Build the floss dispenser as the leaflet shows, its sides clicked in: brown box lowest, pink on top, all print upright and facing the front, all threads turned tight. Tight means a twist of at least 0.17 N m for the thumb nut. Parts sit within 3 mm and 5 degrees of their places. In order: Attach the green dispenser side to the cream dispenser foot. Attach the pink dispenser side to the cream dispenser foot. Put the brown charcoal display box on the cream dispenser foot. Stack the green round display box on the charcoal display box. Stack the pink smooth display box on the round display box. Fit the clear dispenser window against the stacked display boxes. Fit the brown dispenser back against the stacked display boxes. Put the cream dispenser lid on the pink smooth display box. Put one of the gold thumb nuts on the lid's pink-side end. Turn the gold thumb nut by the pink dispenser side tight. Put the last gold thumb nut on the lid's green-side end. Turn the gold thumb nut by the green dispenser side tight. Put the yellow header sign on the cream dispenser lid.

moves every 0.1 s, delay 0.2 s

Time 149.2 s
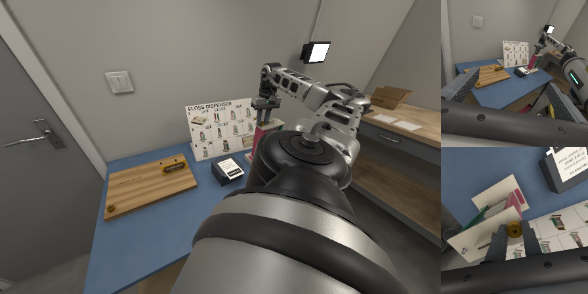C537 R550584399500600500402500481024e574538331 L401519207534516593594493467110e422566134 E434537

R500500500500544500500
R500500500500553500500e500501499
R500500500500555500500
R500500500500556500500e500503499
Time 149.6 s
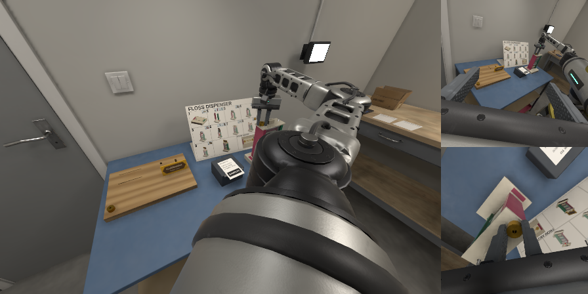C537 R550584399500600500406500534024e574538331 L401519207534516593594493467110e423566134 E434537

R500500500500556500500
R500500500500556500500e499503501
R500500500501556500500
R500500500501555500500
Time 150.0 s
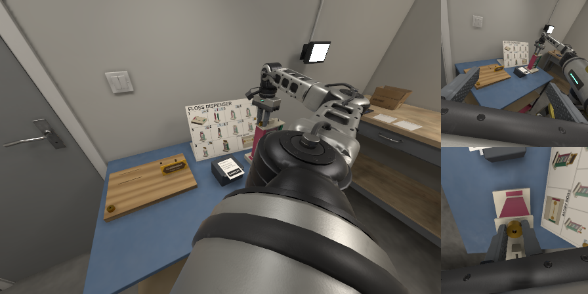C537 R550584399500600500463500593024e574539331 L401519207534516593594493467110e422565134 E434537

R500500500500555500500e499502501
R500500500500556500500
R500500500500556500500
R500500500500556500500e499503501
